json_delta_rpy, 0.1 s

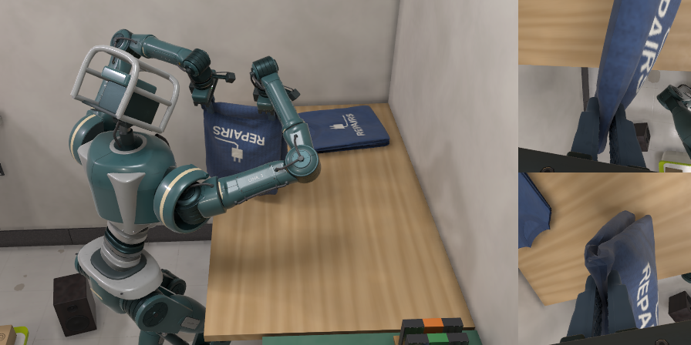R 457 -143 1174, 33 19 -93, -81 -45 -38, 8. L 361 32 1176, 33 19 -93, -81 -45 -38, 11. Base. Camera -636 -1184 2079, 56 57 -60, 69 -72 -3

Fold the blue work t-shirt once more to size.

{"right": {"position": {"x": -10.2, "y": 3.6, "z": 2.2}, "rotation": {"roll": 0.3, "pitch": -0.8, "yaw": -2.4}, "grip": 0.06}, "left": {"position": {"x": -2.1, "y": 7.3, "z": 2.1}, "rotation": {"roll": 0.3, "pitch": -0.5, "yaw": -2.4}, "grip": 0.08}}
